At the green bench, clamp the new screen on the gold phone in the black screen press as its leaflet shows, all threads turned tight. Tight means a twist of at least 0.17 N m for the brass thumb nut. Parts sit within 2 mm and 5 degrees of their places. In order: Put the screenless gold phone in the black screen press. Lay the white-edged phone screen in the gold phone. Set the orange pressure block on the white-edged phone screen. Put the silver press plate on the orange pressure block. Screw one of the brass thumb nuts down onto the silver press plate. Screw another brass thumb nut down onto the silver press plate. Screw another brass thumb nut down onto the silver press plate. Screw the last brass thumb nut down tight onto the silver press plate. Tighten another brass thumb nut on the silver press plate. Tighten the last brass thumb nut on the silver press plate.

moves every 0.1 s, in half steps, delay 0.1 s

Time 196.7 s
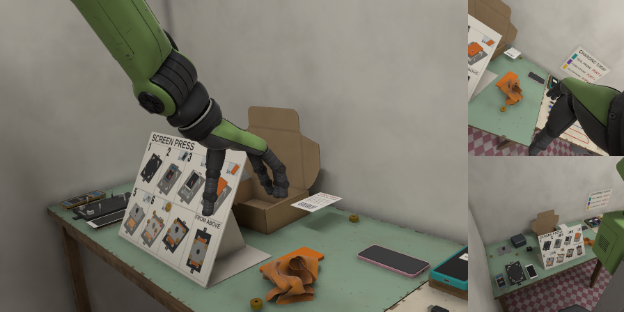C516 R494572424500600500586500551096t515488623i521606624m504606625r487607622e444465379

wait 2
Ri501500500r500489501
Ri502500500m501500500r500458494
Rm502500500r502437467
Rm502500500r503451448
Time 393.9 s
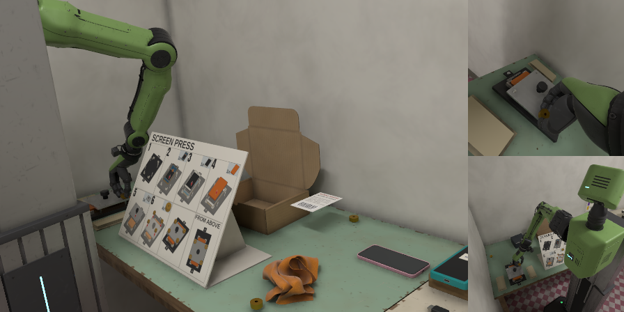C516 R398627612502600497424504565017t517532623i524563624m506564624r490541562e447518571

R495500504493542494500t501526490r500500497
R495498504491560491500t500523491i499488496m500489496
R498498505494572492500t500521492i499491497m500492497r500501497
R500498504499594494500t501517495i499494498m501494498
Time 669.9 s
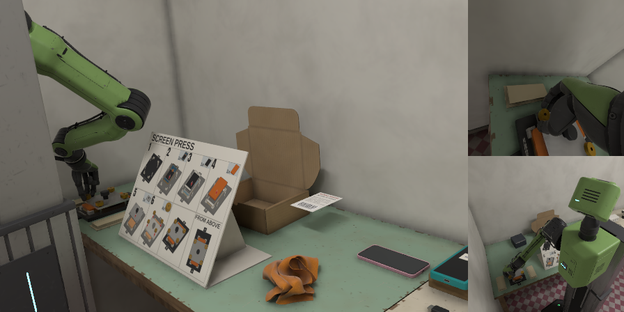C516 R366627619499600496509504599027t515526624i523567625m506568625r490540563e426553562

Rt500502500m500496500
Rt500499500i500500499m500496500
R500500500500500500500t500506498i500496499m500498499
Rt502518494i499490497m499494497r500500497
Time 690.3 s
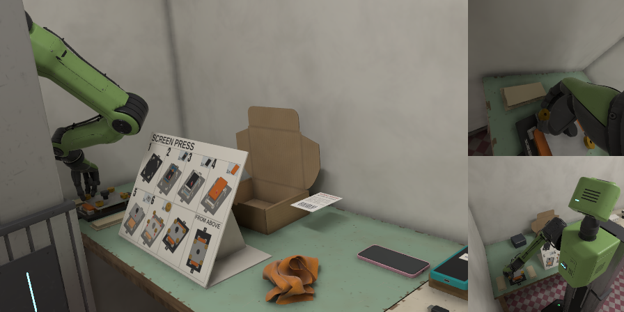C516 R366627619499600495523506597028t515526625i524568625m506569625r490540566e423556561

R501500497504466498500t500506500i500495500m500495500
Ri500495500m500495500
R499500498500498500500t500500499i500495500m500495500
R498500501t500502499i500499500m500499500
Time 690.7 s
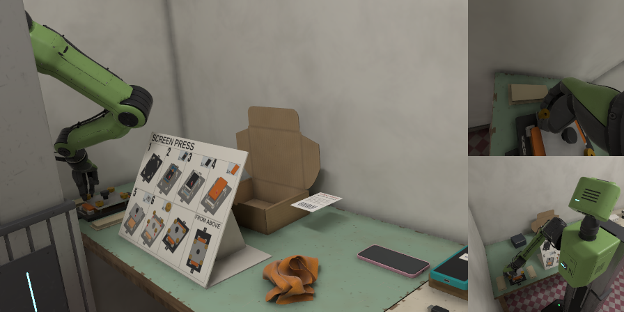C516 R366627619500600496503504600020t515529625i524564625m506565625r490540566e427552562

Rt501515496i499494498m500495497r500500499
Rt503527491i498489496m500490495r500500497
Rt503529489i498488496m500488495
Rt503529489i498487496m499488495r500500497
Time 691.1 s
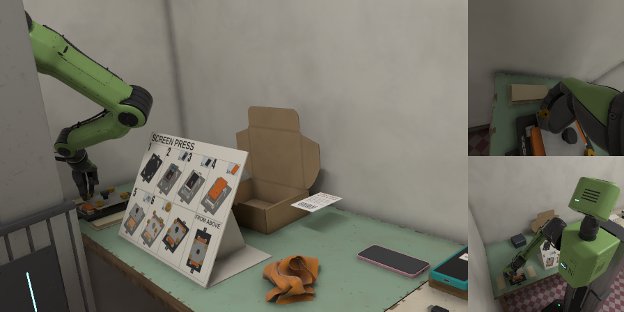C516 R366627619500600496503504600017t515531624i524562625m506563625r490540564e427552562

Rt503531487i497486495m499486494r500500497
R498500501500502500500t503532486i497486494
R498500501498514501500i497486494r500501497
R499500503496528502500t504532486
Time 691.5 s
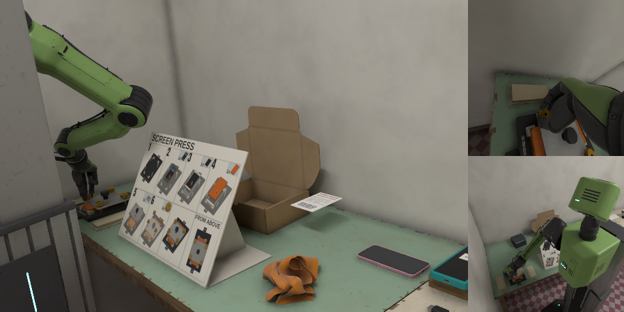C516 R366627619500600496504504600016t515531624i524561625m506563625r490541560e427552562

R501500502496536502500r500501497
R501500502496536500500
R501500502496536500500
R501500502496538502500t509532486m500485493r500501499
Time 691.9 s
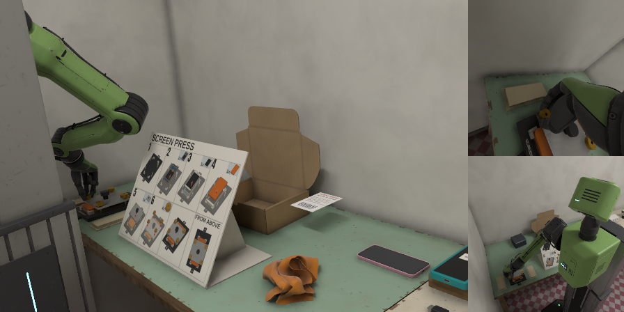C516 R366627619498600494525506597016t511532624i524560625m506564625r490542557e423557561

R501500502498538501500
R501500502497534499500
R498500501497522499500
hold
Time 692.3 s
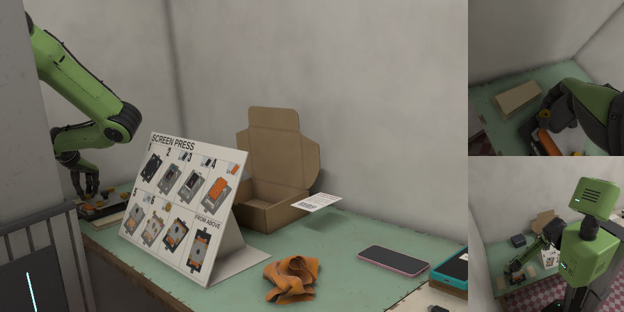C516 R366627619496600493548508587016t513531624i524560624m507563625r490543556e417562561

hold
hold
Rt509533486
hold
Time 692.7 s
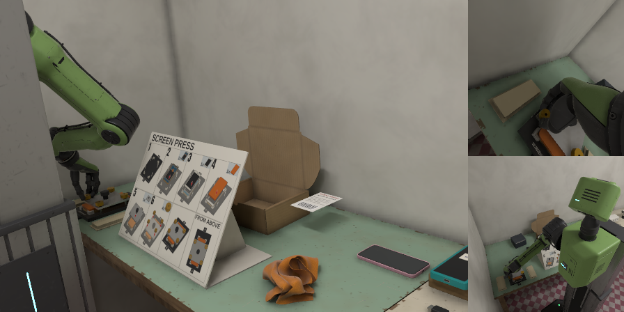C516 R366627619496600493552508585016t513531624i524560624m507563625r490543556e416562561

Rt507525491i498490497m499489496
R500500500t502509498i499497499m499496499
Rt499499500i500501500m500501500
R500500500t499498500i500502500m501502500
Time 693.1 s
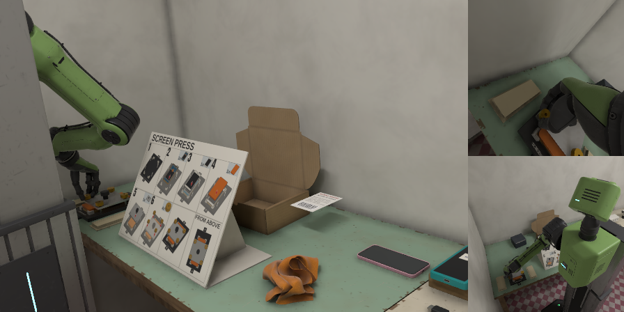C516 R366627619496600493552508585018t513530625i524561625m506564625r490543556e416562561

Rt500497500i500503500m501503500
Rt500497500i500504500m500504500
Rm500504500
Ri500501500
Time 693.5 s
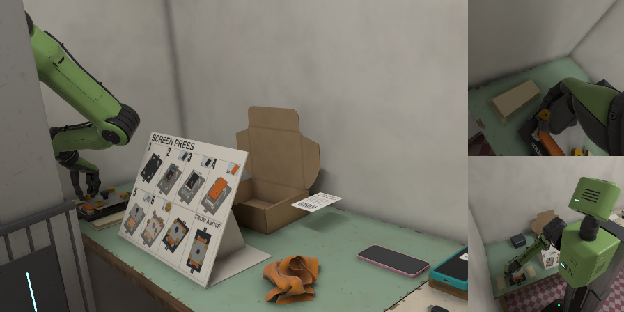C516 R366627619496600493552508585025t513527625i524565625m507567625r490543556e416562561

hold
R502500499500504500500t501498499i500501500m500502500r500499502
R502500499500524500500r500499505
R502500499498542501500t502507500i500497501m499497501r501498509
R499500498498534501500t502505501
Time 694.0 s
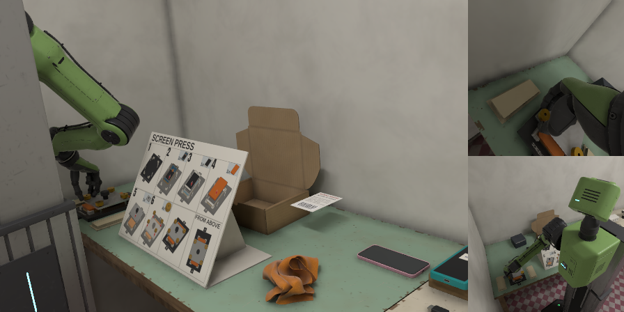C516 R366627619495600493557508582029t513525624i524566625m507570624r490542558e415563561

R502502499499516498500t501504500i499495500m499496500
Rt501500500i499492499m500495500
Ri499492499m500495500
Ri499492499m500498500
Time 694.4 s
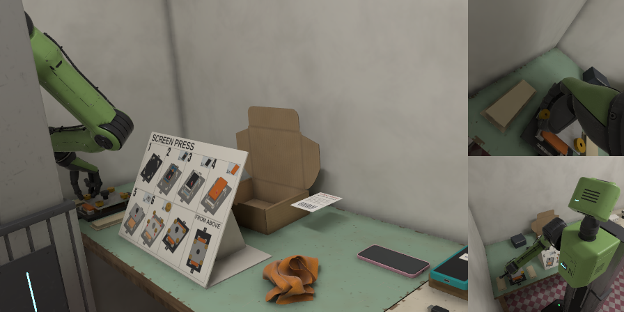C516 R366627619495600494569508572021t515528625i525564626m506565625r491540565e411565561

Ri498491499m500501500
Ri498491499
Rt500503500i498495499m500499500
Rt501514496i497491496m500493498r500500499
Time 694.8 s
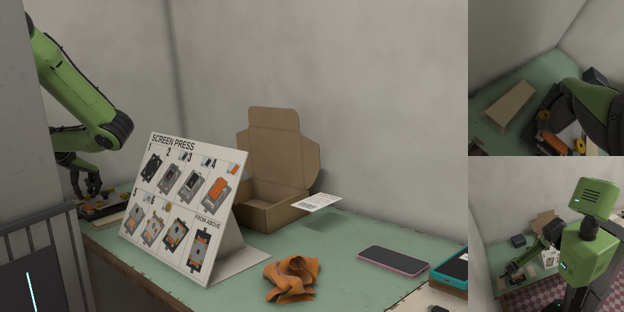C516 R366627619495600494569508572020t515528625i525560627m506565625r491540566e411565561

Rt503526491i496485494m499488495r500500497
R500500496t504533486i495480491m499485493
Rr500500497
Ri496480492m500484493r500500497
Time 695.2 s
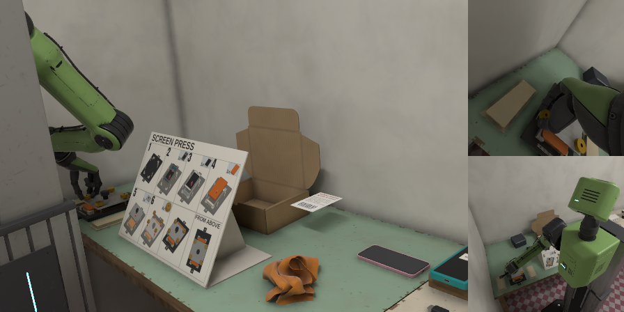C516 R366627620494600494569508572015t515531624i524559626m505563625r491540563e411566561

R504500494500502500500
R504500494499514498500t503531487r499500497
R502500495499528498500
R502500495498536496500i495483493r500501497
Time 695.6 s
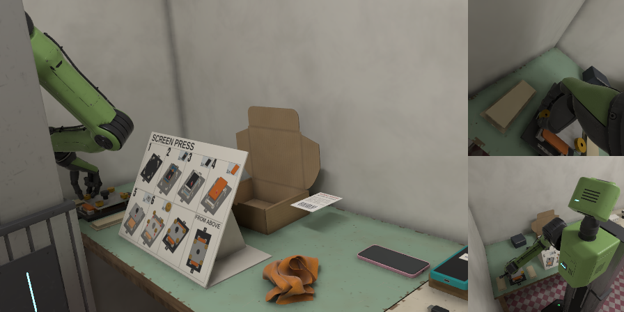C516 R366627620494600495572508569014t516531624i525557626m506563625r490541560e411566561

R502500495498536496500
R503500492498536496500
R505500491500538496500t508531487i496485493m499481492r500501499
R505500491500538496500
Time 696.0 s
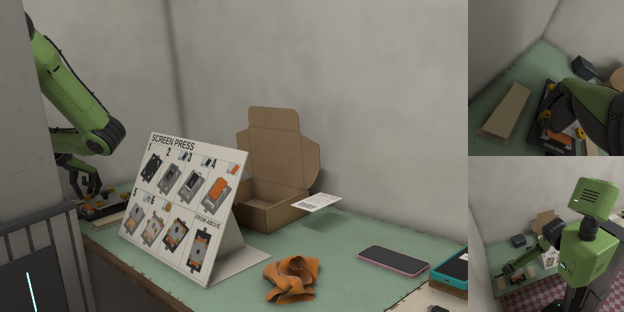C516 R365627620494600496586507550014t510532624i524555626m507565625r490541557e404569563

R502500490500536496500
R502500490500524496500
R502500490499510498500
hold
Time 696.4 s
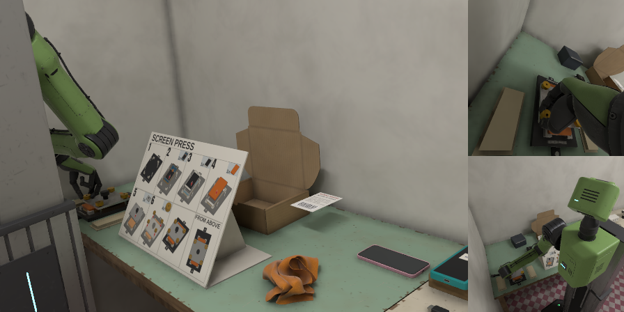C516 R366627620496600498596504529014t512531624i524556626m507565625r490542556e399571565

hold
R501500493t504516495i498492497m499490496
R500500496t499500500i500499500m500499500
Rt500499500i500501500m500501500
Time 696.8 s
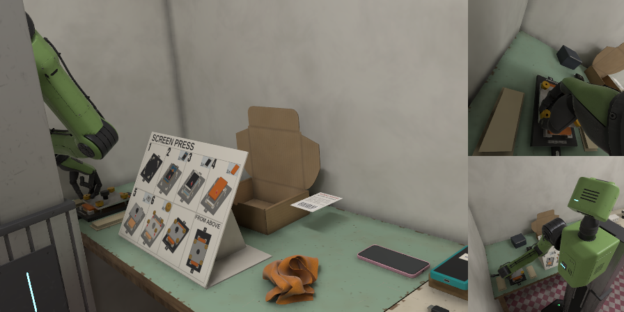C516 R366627620496600498596504529014t512531624i524556626m507565626r490542556e399571565

Rt500498500i500503500m500502500
Rt500497500i500503500m500503500
Rt501494500i501510500m500506500r500499502
Rt502496500i500511499m500506499r500499505
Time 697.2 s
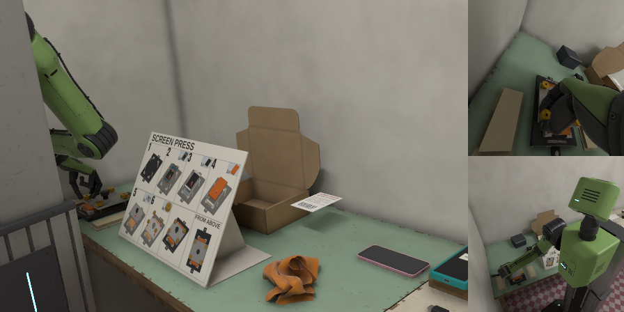C516 R366627620496600498596504528020t512528624i525559626m507567626r490542556e399571565

Rt502499500i499510499m499505499r500498506
Rt502499500i498507499r500499506
R498496501i499501500m500498500r500499505
R500488500t501499500i500498500m500496500r500500503
